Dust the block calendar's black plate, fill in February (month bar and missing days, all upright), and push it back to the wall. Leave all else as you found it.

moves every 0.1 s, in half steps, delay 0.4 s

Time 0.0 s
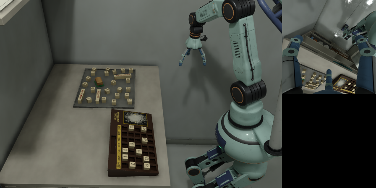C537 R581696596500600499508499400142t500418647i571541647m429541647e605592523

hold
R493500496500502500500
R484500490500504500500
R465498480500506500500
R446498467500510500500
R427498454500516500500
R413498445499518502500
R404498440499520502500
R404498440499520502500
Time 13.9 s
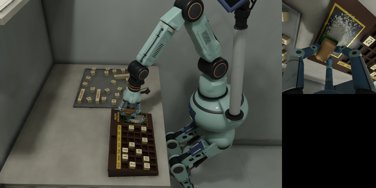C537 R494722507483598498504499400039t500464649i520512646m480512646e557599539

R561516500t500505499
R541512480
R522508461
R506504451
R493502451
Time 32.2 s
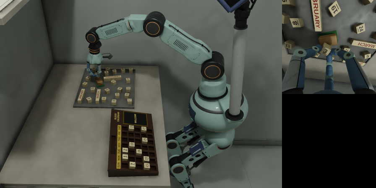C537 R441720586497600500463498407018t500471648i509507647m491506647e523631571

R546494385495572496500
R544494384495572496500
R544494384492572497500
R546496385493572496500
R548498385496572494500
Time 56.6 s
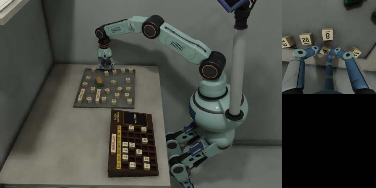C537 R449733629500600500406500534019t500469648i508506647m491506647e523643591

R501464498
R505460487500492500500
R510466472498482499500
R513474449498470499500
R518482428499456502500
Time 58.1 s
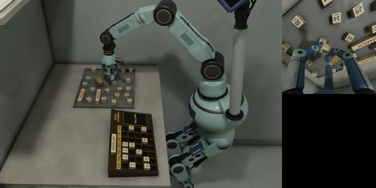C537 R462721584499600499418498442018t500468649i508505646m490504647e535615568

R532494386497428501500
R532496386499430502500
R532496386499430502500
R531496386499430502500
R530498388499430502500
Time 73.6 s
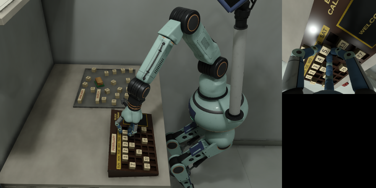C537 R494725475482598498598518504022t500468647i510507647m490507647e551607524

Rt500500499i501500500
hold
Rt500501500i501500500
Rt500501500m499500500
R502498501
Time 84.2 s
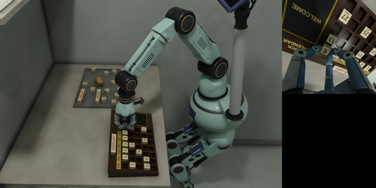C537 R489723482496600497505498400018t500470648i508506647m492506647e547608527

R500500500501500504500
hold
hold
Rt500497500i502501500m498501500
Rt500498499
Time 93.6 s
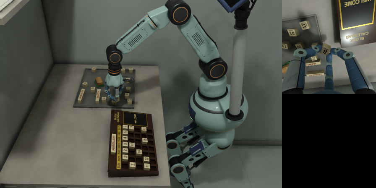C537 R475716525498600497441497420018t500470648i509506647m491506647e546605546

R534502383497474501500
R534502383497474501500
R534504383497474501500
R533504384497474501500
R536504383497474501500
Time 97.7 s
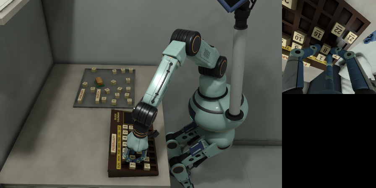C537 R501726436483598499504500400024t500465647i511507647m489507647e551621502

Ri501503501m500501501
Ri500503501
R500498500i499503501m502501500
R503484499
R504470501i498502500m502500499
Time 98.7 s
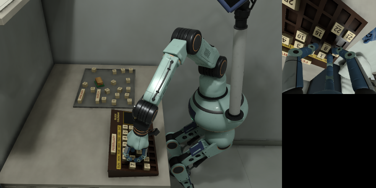C537 R501722436483598499504500400031t500460648i512510648m489509647e552620503

R464500610500500494500t500501500
R464502617502502494500m499500500
R464502619502502494500
R463504616502502494500
R463506614502502494500
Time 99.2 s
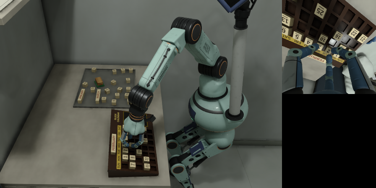C537 R497717453485599499504499400030t500461647i513508647m488508647e552612514

R463508614502502494500
R464510617502502494500
R464510617502502494500
R463512616502502494500
R463514616501502496500
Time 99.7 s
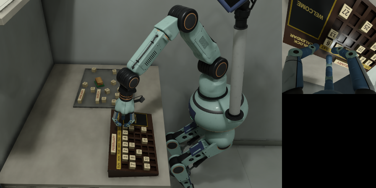C537 R487718485491600499502500400030t500462647i513508647m487508647e549606529

R466514613501502496500
R470514600502500494500
R474514582501500496500
R480512559501502498500
R488512536
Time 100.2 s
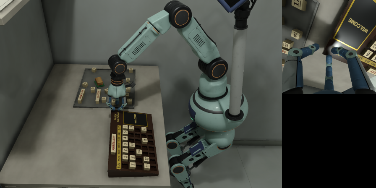C537 R476721517496600499500499400030t500462647i513508647m487508647e545606541

R494508517
R499502504
hold
hold
hold
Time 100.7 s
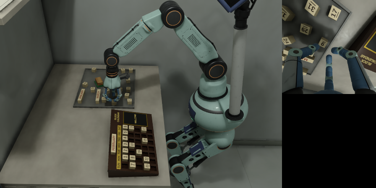C537 R470725537500600499500499400030t500462647i513508647m487508647e539610548

hold
R504512501
R507524504501502498500
R505528504
R502526501
R500520500
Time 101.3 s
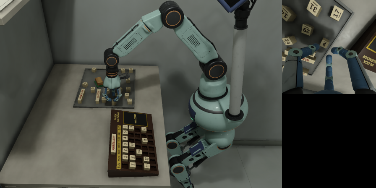C537 R470725538500600500499500400030t500462647i513508647m487508647e539610548

R500514500
R500508500
hold
hold
hold
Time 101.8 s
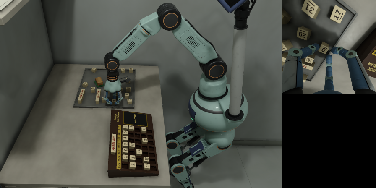C537 R471732538500600500499500400030t500462647i513508647m487508647e537612548

Rt500502501i498499500m502499500
hold
Rt500503501
Rt500504500i498498500m502499500
Rt500505500m502499500
Rt500505500i498499500m502499500
Rt500505500i498499500m502499500
Rt500505499m502498500
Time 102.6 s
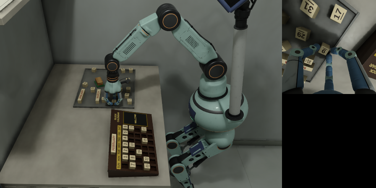C537 R471733538500600500499500400026t500464648i512507647m488507647e536613548

Rt500507499i498498500
Rt500508498i499497500m501497500
Rt500508498i499496500m502495499
Rt500508498i498495499m502494498
R500496500t500509497i498494498
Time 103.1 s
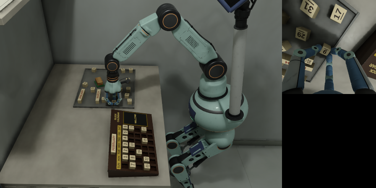C537 R471733538500600500499500400021t500469648i510507647m490507647e536613548

R500478500
R501456498
R504450489
R508454475
R514464452499498502500
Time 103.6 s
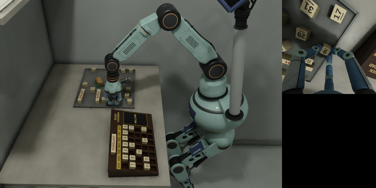C537 R471732538500600500499500400019t500470648i509506648m491506648e536612548

R521474431
R528482412498498499500
R532486401496498499500
R534488395496498501500
R534490395
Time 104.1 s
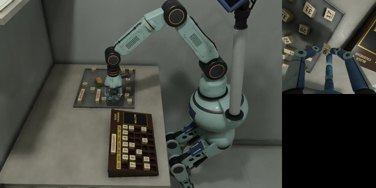C537 R473721532499600500499500400019t500471648i509506648m491506648e543607547

R534492393497498501500
R534494393496496501500
R534496393
R534500395496498501500
R534502393
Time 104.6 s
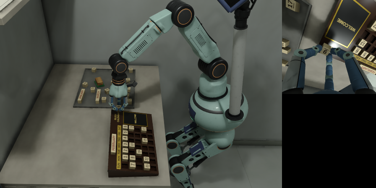C537 R482716505499600498501498400019t500471648i509506648m491506648e548605538

R534502393496498501500
R534504395
R532506399497498501500
R529508408496498501500
R525510422496498501500
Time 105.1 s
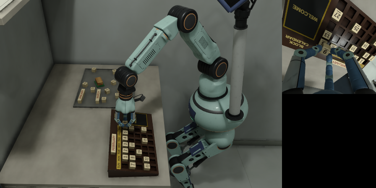C537 R491716476498600496503496400019t500471648i509506648m491506648e549607526

R516512446
R509512467
R505508485
hold
hold
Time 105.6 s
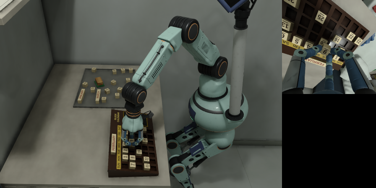C537 R500718450497600494505494400019t500471648i509506648m491506648e550614513

hold
R497510501497498501500
R496518501
R496518501
R496514499
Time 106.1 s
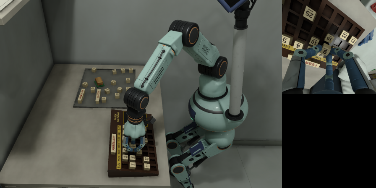C537 R501719445497600493505493400019t500471648i509506648m491506648e550616510

R498510499
R497508501
R495504502
R494502504
R499504502506502508500
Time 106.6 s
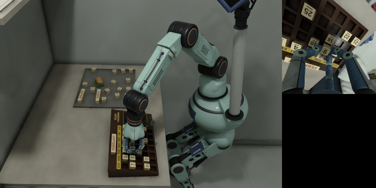C537 R500723445497600492506492400019t500471648i509506648m491506648e549617510

R503506497509502516500
R506508496509502518500
R508508496505500516500
R505504498502500511500t500506498m501495498
Ri499496499
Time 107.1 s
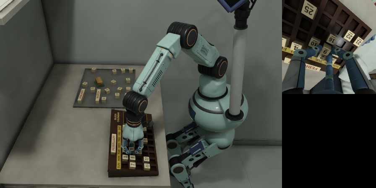C537 R499724446494600494506494400019t500471648i509506648m491507648e549617509

Rm501496499
hold
Rt500497500i502501500m498501500
Rt500498499
Rt500498499
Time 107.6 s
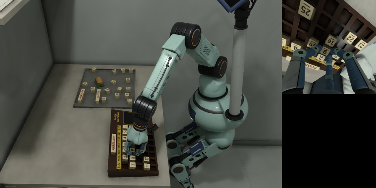C537 R500726445482598498505499400019t500470648i509506648m491506647e552616507

Rt500497499i503501500m498501500
Rt500496500i503501501m498501500
Rt500494500i503501501m497500500
Rt500492501m497501500
Rt500491502i500500501m497501501
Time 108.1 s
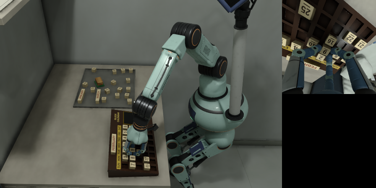C537 R500725445482598498505499400021t500469647i510507647m490507647e552616507

Ri498500501m499501501
Rt500491502i497500500m500500501
Ri496501499m502501500
Rm503501500
Ri498503499m503501499
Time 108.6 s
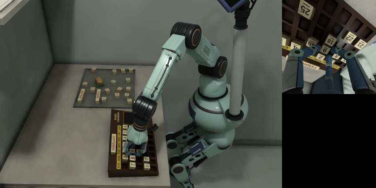C537 R500725445482598498505499400026t500467646i513507648m487508647e552616507

R499502504i501503500
R501490504m502502499
R502476505i503502501m501503500
R499472515498506499500t500493501i502499501m498500501
R495476528498514499500t500495500
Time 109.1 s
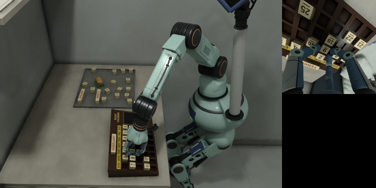C537 R500725445482598499505499400023t500466647i509507647m488507647e552616507

R483484549496526499500t500501499i501499499m498498500
R474492571494538498500t500503499i502501500m498499500
R466496594492548497500t500504499i502501500
R462498605492556499500i502501500m499500500
R458500610492560499500t500502500
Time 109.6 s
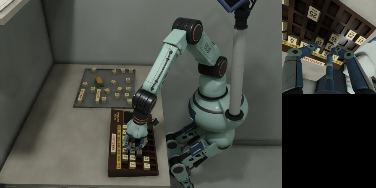C537 R500720449483598498497498400031t500457648i512507648m488508647e553613511

R457502612492560497500
R457502612492560497500t500501500i500500499
R457502614492560499500
R459502613492560499500
R460502611492560497500
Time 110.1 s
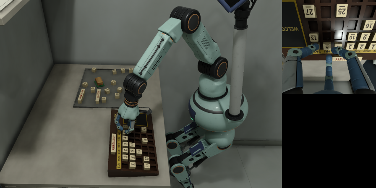C537 R489719477484599499450491414030t500462647i513508648m487508647e552606524

R457502612494560498500
R457502612494560500500
R457502612494560500500
R458504610494558500500
R457504612494560500500
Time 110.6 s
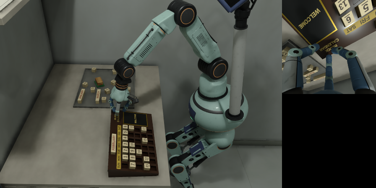C537 R478720508486599500411487457030t500462647i513508647m487508647e549604537

R457504612494560500500
R459504613494560500500
R459504613496560501500
R457504612496560501500
R457506612494560500500
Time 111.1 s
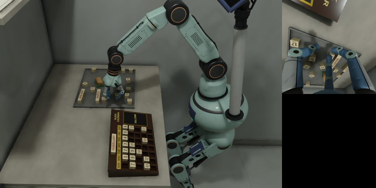C537 R465721542487599501403487519030t500462647i513508647m487508647e543606550

R457506612493560502500
R457506612495558502500
R459504613495560502500
R459506613496560501500
R458506610496560501500
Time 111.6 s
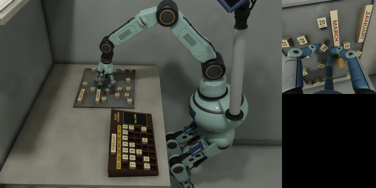C537 R455722570488599502425490566030t500462647i513508647m487508647e536612559

R458506610495560502500
R457506612495560502500
R459506609497558503500
R462506599497552503500
R468506580497542503500
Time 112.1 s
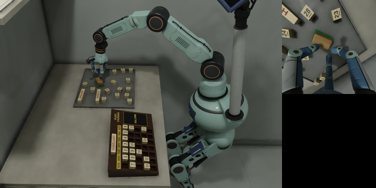C537 R443723601489599503474494596030t500462647i513508647m487508647e527625573

R479504556499530502500
R486502535499518502500
R492500516499508502500
hold
R498500499502500501500
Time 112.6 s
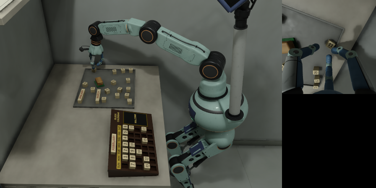C537 R433725627490599504522499598030t500462647i513508647m487508647e519649589

hold
R498502499
R498512499
R498522499
R500526500
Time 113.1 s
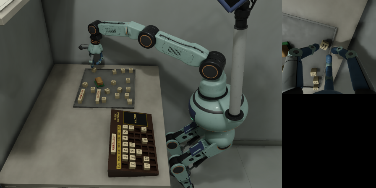C537 R432726631490599505528499596030t500462647i513508647m487508647e518658592

R500526500
R500520500
R500514500
hold
R500502500
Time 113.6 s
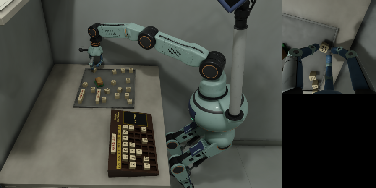C537 R432730631490599505528498596030t500462647i513508647m487508647e518659592

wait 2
Rt500504500i498499500m502499500
Rt500502501
Rt500502501
Rt500503501i498499500m502499500
Rt500504500i498499500m502499500
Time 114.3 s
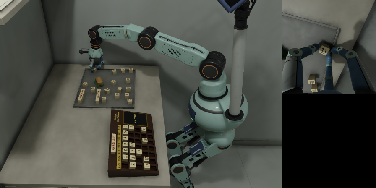C537 R432733630490599505528498596030t500462647i513508647m487508647e517660592

Rt500504500i498499500m503498499
Rt500505500i498498500
Rm503498499
Rt500505499i498498500
Rt500507498i498497499m502497499
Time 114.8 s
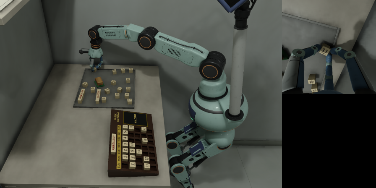C537 R432733630490599505528498596022t500468648i511507647m489506647e517660592

Rt500508498m502496499
Ri497496498m502495498
R500496500t500508497i497495498
R500478500
R501456498
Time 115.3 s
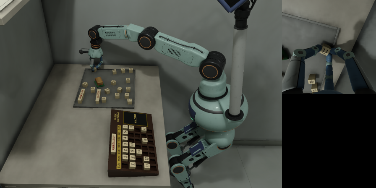C537 R432733630490599505528498596019t500470648i509506647m491506647e517660592

R504450489
R511456474
R521466450498498499500
R531474426498494499500
R540480406500494500500
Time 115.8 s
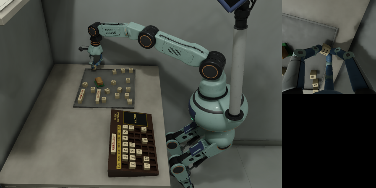C537 R432727630489599505528498596018t500470648i509506647m491506647e518658592

R545484393498494499500
R547488387498494499500
R549490388498494499500
R549490388498492499500
R548490390496492499500
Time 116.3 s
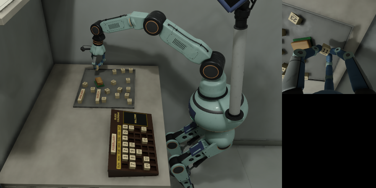C537 R440719611489599504524499597018t500470648i509506647m491506647e524634581

R547492387496494499500
R547494387498494499500
R547494387498492499500
R547496387496492499500
R546498389496494499500
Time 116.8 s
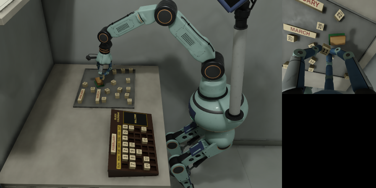C537 R453716580488599502517500598018t500470648i509506647m491506647e535614566

R547498387498494499500
R547500387497494501500
R547502387497494501500
R546502389496492499500
R546502389496492499500
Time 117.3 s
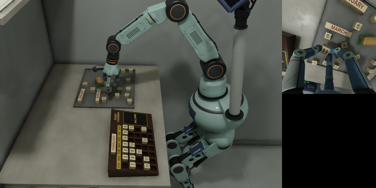C537 R466714549488599500511502599018t500470648i509506647m491506647e546604554

R546504389497494501500
R546506389497494501500
R547508387498492499500
R547508387496492499500
R548508385496494501500
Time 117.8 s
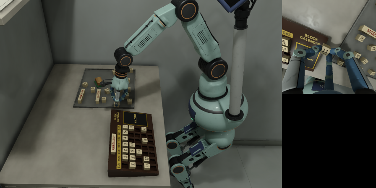C537 R479715517487599498505503600018t500470648i509506647m491506647e553600544

R546510389497494501500
R539510403497494501500
R533512421498494499500
R524512443498496499500
R516512465
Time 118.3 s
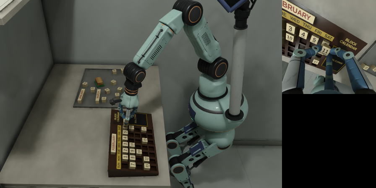C537 R493717486486599496498504600018t500470648i509506647m491506647e555601534

R505506485
R501502496
hold
hold
R497508501501498503500
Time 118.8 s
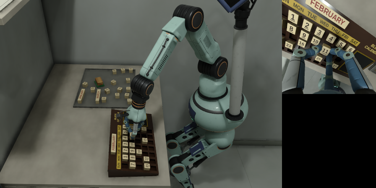C537 R500720469486599495495505600018t500470648i509506647m491506647e555604525

R497516503503498503500
R497518503504500501500
R497514501
R498510499
R497508501
R497504503
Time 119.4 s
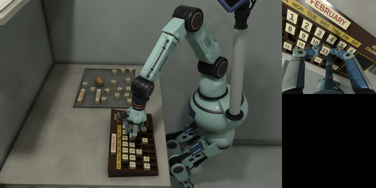C537 R499722469485599495494504600018t500470648i509506647m491506647e554605524

R496502505501500503500
R499502502506500508500
R503504499509502516500
R506506496509502518500
R508506496505502516500
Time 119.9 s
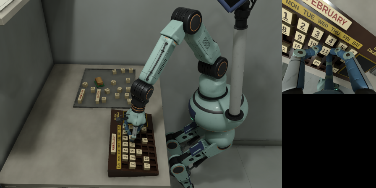C537 R499724470485599496494503600018t500470648i509506647m491506647e553606523

R505504498502500511500
hold
hold
hold
hold
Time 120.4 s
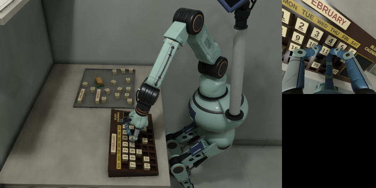C537 R499725470472596502495497600018t500470648i509506647m491506647e555606520

Rt500497500i502501500m498501500
Rt500498499
Rt500497499i502501500m498501500
Rt500497499i503500500m497500500
Rt500495500
